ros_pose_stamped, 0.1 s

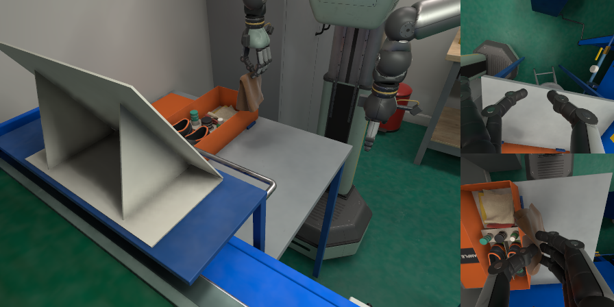R 431 -172 283, 1 0 -100, 0 100 0, 1, tips 0 -8 143, 23 6 145, 0 11 146, -23 6 145. L 482 245 185, 0 -1 -100, 99 14 0, 32, tips 0 26 145, 23 -103 129, 0 -24 147, -23 -103 129. Base. Camera 1274 372 711, -62 -49 -61, -59 80 -5
right_pose: {position: {x: 0.4307, y: -0.1717, z: 0.2831}, orientation: {x: 0.000, y: 1.000, z: 0.001, w: 0.003}}
right_gripper: {position: 0.0009}
right_thumb: {thumb_x: 0.0000, thumb_y: -0.0079, thumb_z: 0.1429}
right_index: {index_x: 0.0230, index_y: 0.0065, index_z: 0.1449}
right_middle: {middle_x: 0.0000, middle_y: 0.0107, middle_z: 0.1464}
right_ring: {ring_x: -0.0230, ring_y: 0.0061, ring_z: 0.1453}
left_pose: {position: {x: 0.4820, y: 0.2450, z: 0.1850}, orientation: {x: 0.654, y: 0.756, z: -0.004, w: 0.005}}
left_gripper: {position: 0.0320}
left_thumb: {thumb_x: 0.0000, thumb_y: 0.0257, thumb_z: 0.1450}
left_index: {index_x: 0.0230, index_y: -0.1027, index_z: 0.1288}
left_middle: {middle_x: 0.0000, middle_y: -0.0240, middle_z: 0.1466}
left_ring: {ring_x: -0.0230, ring_y: -0.1027, ring_z: 0.1292}
base: {forward: 0.0000, left: 0.0000, turn_left: 0.000}

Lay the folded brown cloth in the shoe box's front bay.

right_pose: {position: {x: 0.4270, y: -0.1947, z: 0.2824}, orientation: {x: 0.000, y: 1.000, z: -0.001, w: 0.003}}
right_gripper: {position: 0.0004}
right_thumb: {thumb_x: 0.0000, thumb_y: -0.0036, thumb_z: 0.1409}
right_index: {index_x: 0.0230, index_y: 0.0056, index_z: 0.1446}
right_middle: {middle_x: 0.0000, middle_y: 0.0057, middle_z: 0.1443}
right_ring: {ring_x: -0.0230, ring_y: 0.0057, ring_z: 0.1448}
left_pose: {position: {x: 0.4820, y: 0.2449, z: 0.1850}, orientation: {x: 0.654, y: 0.756, z: -0.004, w: 0.005}}
left_gripper: {position: 0.0323}
left_thumb: {thumb_x: 0.0000, thumb_y: 0.0259, thumb_z: 0.1450}
left_index: {index_x: 0.0230, index_y: -0.1028, index_z: 0.1288}
left_middle: {middle_x: 0.0000, middle_y: -0.0240, middle_z: 0.1465}
left_ring: {ring_x: -0.0230, ring_y: -0.1019, ring_z: 0.1294}
